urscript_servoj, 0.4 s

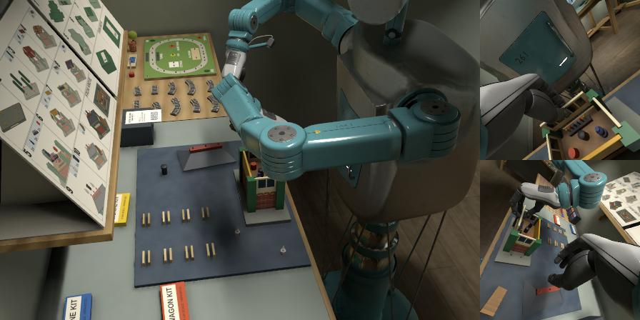R joints 115 75 -105 128 102 -50 -10, 400 -216 213, 3 4 -100, 50 87 5, 25, tips 15 27 124, 21 67 125, 4 67 125. L joints 90 3 -89 84 124 -97 -96, 315 -21 152, -7 4 -100, 100 0 -7, 0, tips 15 -38 125, 20 -53 126, 4 -54 125. Torso joints 326. Base. Camera 562 1007 915, -12 -80 -60, -99 15 -1
servoj([2.0097, 1.3063, -1.8322, 2.2277, 1.7835, -0.8772, -0.1800]) # right
rq_move(189) # right
set_thumb([0.015, 0.027, 0.124]) # right
set_index([0.021, 0.067, 0.125]) # right
set_middle([0.004, 0.067, 0.125]) # right
servoj([1.5743, 0.0511, -1.5589, 1.4631, 2.1708, -1.6993, -1.6734]) # left
rq_move(254) # left
set_thumb([0.015, -0.038, 0.125]) # left
set_index([0.020, -0.053, 0.126]) # left
set_middle([0.004, -0.054, 0.125]) # left
set_torso([0.326])
set_base([0.000, 0.000, 0.0000])

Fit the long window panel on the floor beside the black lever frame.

servoj([2.0058, 1.3057, -1.8351, 2.2269, 1.7803, -0.8732, -0.1812]) # right
rq_move(188) # right
set_thumb([0.015, 0.028, 0.124]) # right
set_index([0.021, 0.067, 0.126]) # right
servoj([1.5336, 0.0470, -1.6028, 1.4434, 2.1322, -1.6641, -1.7138]) # left
rq_move(255) # left
set_thumb([0.018, -0.056, 0.118]) # left
set_index([0.020, -0.040, 0.121]) # left
set_middle([0.004, -0.049, 0.122]) # left
set_torso([0.328])
